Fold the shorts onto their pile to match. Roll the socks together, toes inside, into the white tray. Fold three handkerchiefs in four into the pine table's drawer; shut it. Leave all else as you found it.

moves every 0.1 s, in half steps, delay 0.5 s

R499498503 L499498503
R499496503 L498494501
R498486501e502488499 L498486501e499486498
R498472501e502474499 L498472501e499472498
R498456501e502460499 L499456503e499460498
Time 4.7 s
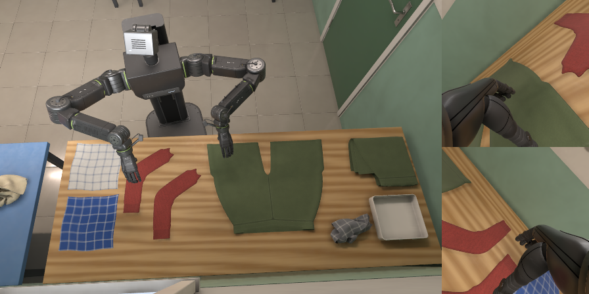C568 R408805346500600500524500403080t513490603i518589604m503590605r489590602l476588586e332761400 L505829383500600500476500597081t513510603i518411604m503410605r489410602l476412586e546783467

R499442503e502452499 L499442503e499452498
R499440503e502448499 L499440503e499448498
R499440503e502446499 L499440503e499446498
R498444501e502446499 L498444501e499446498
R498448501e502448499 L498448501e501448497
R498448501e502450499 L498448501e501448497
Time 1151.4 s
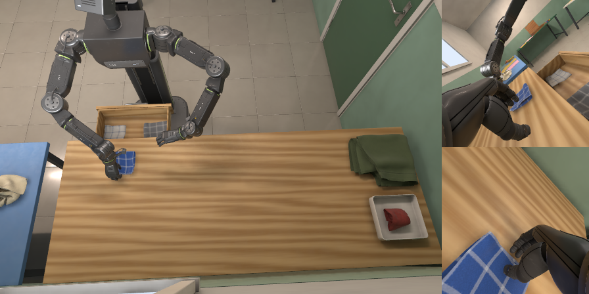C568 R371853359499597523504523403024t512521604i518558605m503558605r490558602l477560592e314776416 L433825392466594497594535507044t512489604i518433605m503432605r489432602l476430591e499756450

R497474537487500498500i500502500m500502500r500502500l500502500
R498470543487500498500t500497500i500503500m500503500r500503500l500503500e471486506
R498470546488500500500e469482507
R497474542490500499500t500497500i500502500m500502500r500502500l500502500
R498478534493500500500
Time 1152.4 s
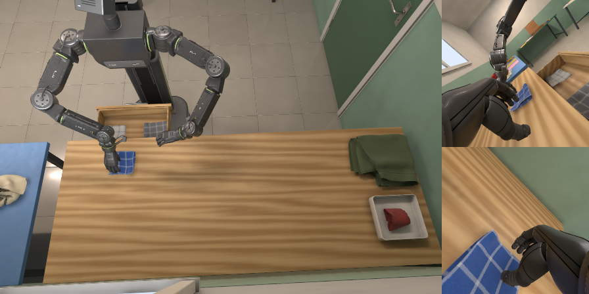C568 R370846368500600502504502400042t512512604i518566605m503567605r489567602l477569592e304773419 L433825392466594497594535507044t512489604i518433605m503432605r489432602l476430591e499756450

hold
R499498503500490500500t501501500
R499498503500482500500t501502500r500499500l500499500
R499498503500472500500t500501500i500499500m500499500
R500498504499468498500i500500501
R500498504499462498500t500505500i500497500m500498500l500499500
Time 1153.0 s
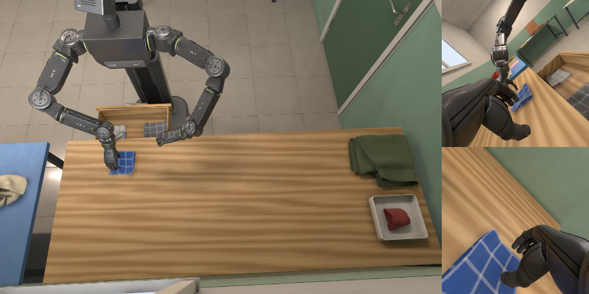C568 R370844370500600501504501400044t512511604i518567605m503568605r489568602l477570592e303773419 L433825392466594497594534507044t512489604i518433605m503432605r489432602l476430591e499756450

R500498504499460498500t500501500i500499500r500499500
R500498504500458500500t500505500i500497500e488482503
R500498504500456500500t500501500i500499500r500499500l500499500
R500498504500454500500t500499500m500499500r500499500
R500498504499452498500t500499500r500499500l500499500
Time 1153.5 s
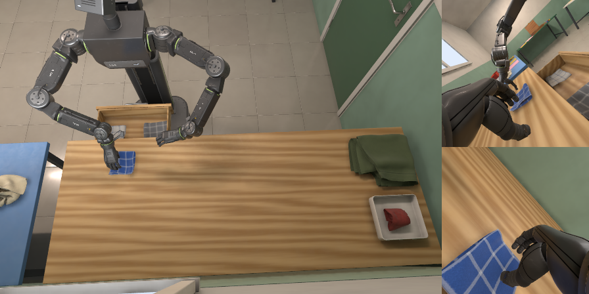C568 R371844370500600500520501402042t512512604i518567606m503567605r489567602l477569592e301772420 L433825392466594497594534507044t512489604i518433605m503432605r489432602l476430591e499756450

R503498505499452498500t500499500r500499500
R503498505499452498500t500501500i500499500r500499500l500499500e509468492
R503500505500454500500t500501500i500499500m500499500
R500500504500456500500r500499500l500499500
R500502504500458500500e519476488
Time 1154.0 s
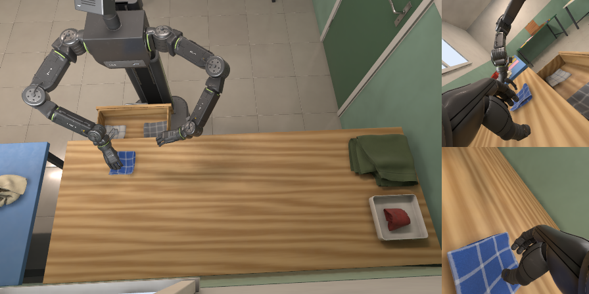C568 R371844371499600500550501413037t513515604i518564605m503565605r489566602l477567592e298769421 L433825392466594497594534507044t512489604i518433605m503432605r489432602l476430591e499756450

R500502504499458498500r500499500l500499500e507498496
R501504506499460498500m500499500
R501504506499460498500i500499500
R502510508499458498500
R502512508499456498500t500501500r500499500l500499500
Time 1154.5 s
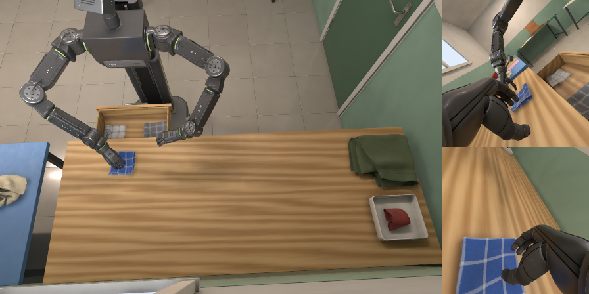C568 R372845372500600500576500435036t513515604i518563605m503564605r490565602l477566592e299762420 L433825392466594497594534507044t512489604i518433605m503432605r489432602l476430591e499756450

R501512506499452498500
R501512506499452498500
R500514504499450498500m500499500
R500514504499454498500e527538498
R500518504499466498500
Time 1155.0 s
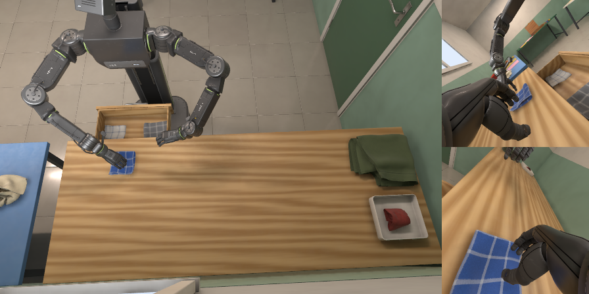C568 R372846372500600500592499461035t513515604i518562605m503563605r490564602l477566592e299765420 L433825392466594497594534507044t512489604i518433605m503432605r489432602l476430591e499756450

R499520503
R499524503500492500500
R498526501500496500500
R499524503
R498520501
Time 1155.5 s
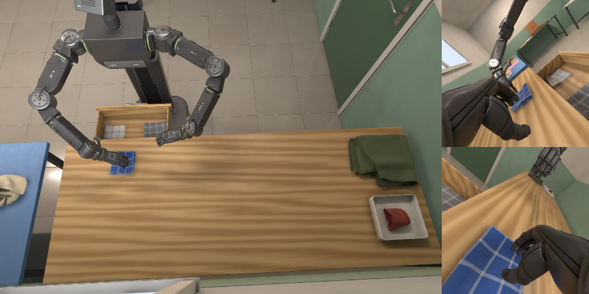C568 R373850373502600500600498497034t513516604i518562605m503562605r490563602l477565592e301777421 L433825392466594497594534507044t512489604i518433605m503432605r489432602l476430591e499756450

hold
hold
hold
hold
R499502503500504500500
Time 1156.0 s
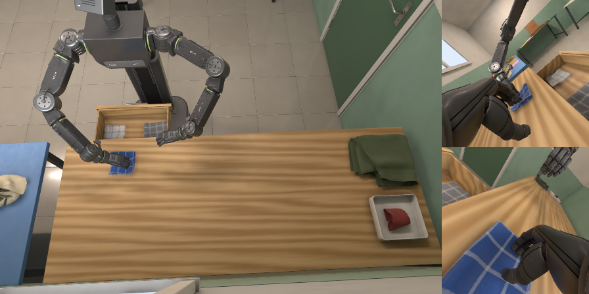C568 R373855373502600500600498501033t513516604i518562605m503562605r490563602l477565592e304781421 L433825392466594497594534507044t512489604i518433605m503432605r489432602l476430591e499756450

R500502504499510498500
R499502506499516498500
R497502507500518500500
R498502508500520500500
R498502508500522500500
R498502508500524500500t502500500e490482499
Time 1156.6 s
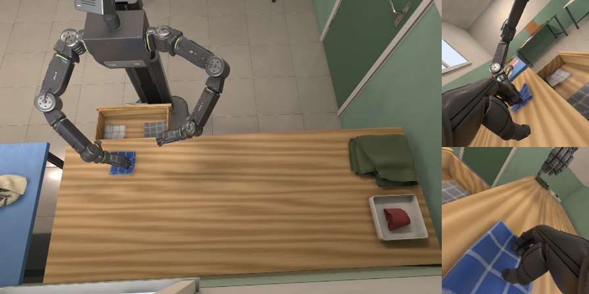C568 R373855373502600500600498500033t513516604i518562605m503562605r490563602l477565592e304781421 L433825392466594497594534507044t512489604i518433605m503432605r489432602l476430591e499756450

R498502508499526498500t503500500
R499502510501526497500
R497502511501528497500t504500501
R497502511502530499500
R497502511500530500500
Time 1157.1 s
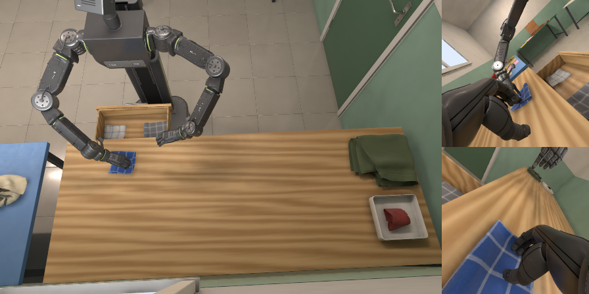C568 R373855374501600499599498484033t511516604i518562605m503562605r490563602l477565592e301779422 L433825392466594497594534507044t512489604i518433605m503432605r489432602l476430591e499756450

R497502511500530500500
R498502513500530500500t504498500e512462488
R498502513502530499500e509474492
R499504514502530499500e493504504
R499502514500530500500t503497501e481530514
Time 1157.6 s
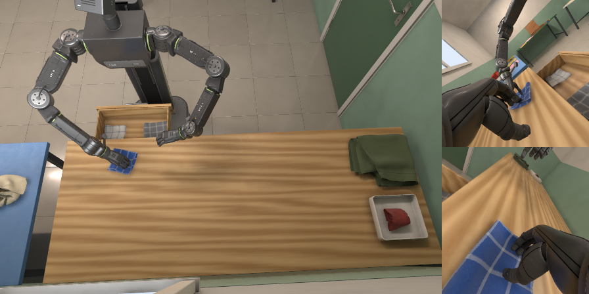C568 R373855375502600499594498466032t512518604i518562605m503562605r490563602l477565592e299774421 L433825392466594497594534507044t512489604i518433605m503432605r489432602l476430591e499756450

R499502514499532498500t502497501e473546521
R497502511499532498500
R497502511499530498500
R497504511499528498500t501498500
R497502511499526498500
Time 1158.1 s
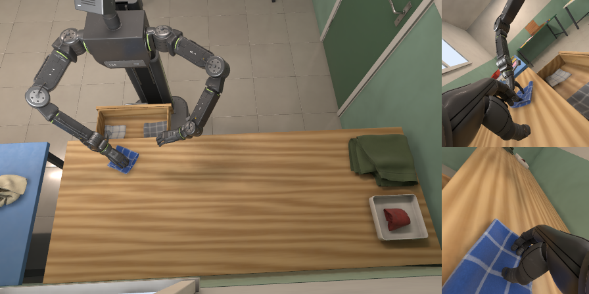C568 R373855377501600499584499445032t514517604i518562605m503562605r490563602l477565592e299769420 L433825392466594497594535507044t512489604i518433605m503432605r489432602l476430591e499756450

R497502511499526498500
R497502511499526498500
R498502513500526500500
R498502513500526500500t501498500
R499502514498526501500
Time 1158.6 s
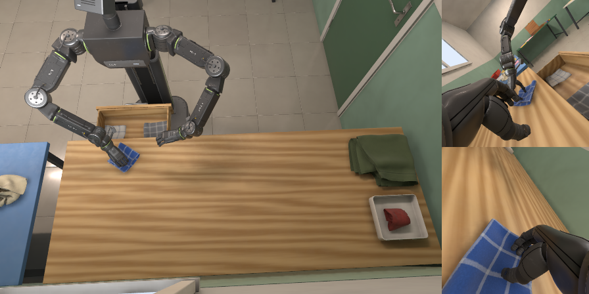C568 R372855378501600499572498430033t513517605i518562605m503562605r490563602l477565592e295775423 L433825392466594497594534507044t512489604i518433605m503432605r489432602l476430591e499756450

R499502514497526499500
R498502515499526498500
R498502515499528498500
R498502515500528500500e506514501
R498502515500530500500t500497501
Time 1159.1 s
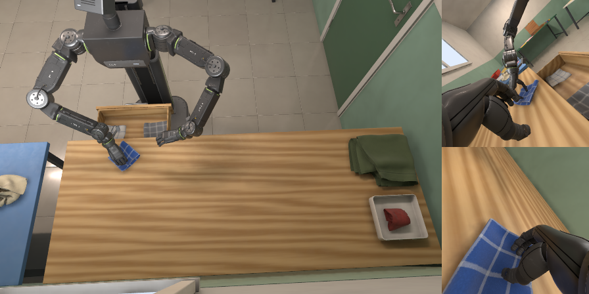C568 R372855380501600499557498418033t513516604i518562605m503562605r490563602l477565592e294781426 L433825392466594497594534507044t512489604i518433605m503432605r489432602l476430591e499756450

R499502517500530500500
R497502518500530500500
R498502520500532500500
R498502520498532501500t501497500
R499502524497526499500
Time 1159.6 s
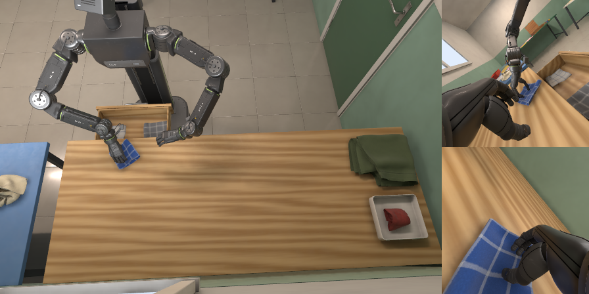C568 R372855383501600498540498409033t513517604i518562605m503562605r490563602l477565592e294785428 L433825392466594497594534507044t512489604i518433605m503432605r489432602l476430591e499756450

R500502526497520499500
R497502530499514498500
R498502534500510500500
R495502538500508500500t501497500
R497502542500508500500e500508504
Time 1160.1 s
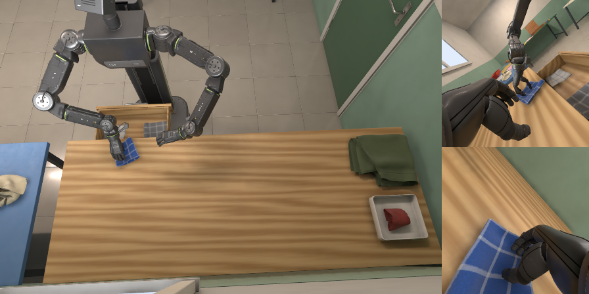C568 R372855386500600498519498402033t512516605i518562605m503562605r490563602l477565592e296789428 L433825392466594497594534507044t512489604i518433605m503432605r489432602l476430591e499756450

R496502540500508500500
R497502537500508500500
R497502533500508500500
R498502527
R498502520500504500500t500498501
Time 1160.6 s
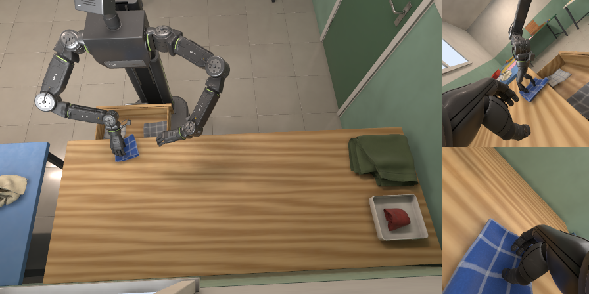C568 R371855392500600498510498401033t513516604i518562605m503562605r490563602l477565592e296792430 L433825392466594497594534507044t512489604i518433605m503432605r489432602l476430591e499756450

R499502510
hold
hold
hold
Rt500496501
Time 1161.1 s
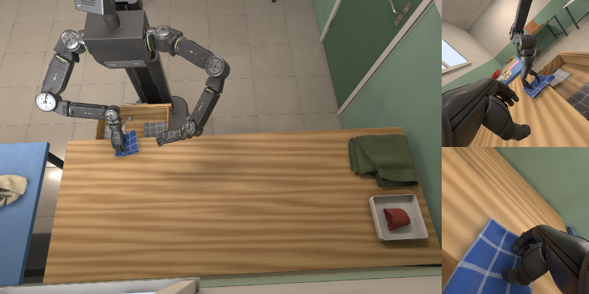C568 R371855399500600498505498400033t513516604i518562605m503562605r490563602l477565592e296793431 L433825392466594497594534507044t512489604i518433605m503432605r489432602l476430591e499756450

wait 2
Rt500496500
hold
R498504504500502500500e504494495
R498502504500506500500t500496500e509484485
R499502503499512498500e521460466
R499502503499518498500t500496500e540434447
R498502504498524501500e551416438
R497502502498526501500e562414441
